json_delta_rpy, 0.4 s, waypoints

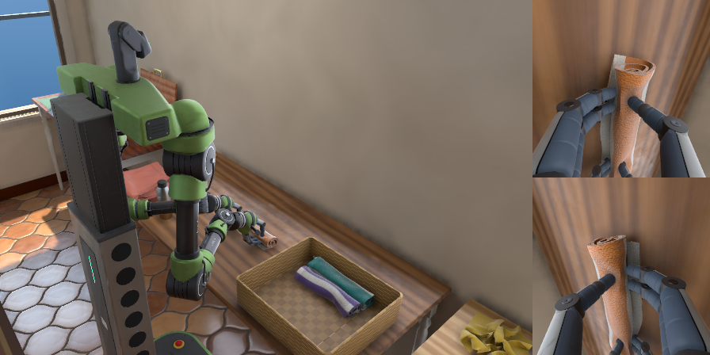R 456 -73 839, 52 0 -85, -85 0 -52, 15, tips 0 -17 146, 12 15 147, -12 16 146. L 457 83 838, 52 0 -85, 85 -1 52, 16, tips 0 18 146, 12 -15 147, -12 -16 147. Base. Camera -483 -1190 1920, 58 66 -48, 76 -65 1

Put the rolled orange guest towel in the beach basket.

{"right": {"position": {"x": -5.6, "y": -0.4, "z": 0.0}, "rotation": {"roll": 0.0, "pitch": 3.8, "yaw": 0.0}, "grip": 0.26, "thumb": {"thumb_x": 0.0, "thumb_y": -8.2, "thumb_z": -0.1}, "index": {"index_x": 0.0, "index_y": 8.5, "index_z": 0.0}, "middle": {"middle_x": 0.0, "middle_y": 8.1, "middle_z": 0.6}}, "left": {"position": {"x": -4.3, "y": 1.1, "z": 0.0}, "rotation": {"roll": -0.1, "pitch": 3.5, "yaw": 0.1}, "grip": 0.27, "thumb": {"thumb_x": 0.0, "thumb_y": 10.1, "thumb_z": -0.6}, "index": {"index_x": 0.0, "index_y": -8.3, "index_z": 0.1}, "middle": {"middle_x": 0.0, "middle_y": -8.0, "middle_z": 0.0}}, "base": {"forward": -0.2, "left": -0.1, "turn_left": 0.0}}
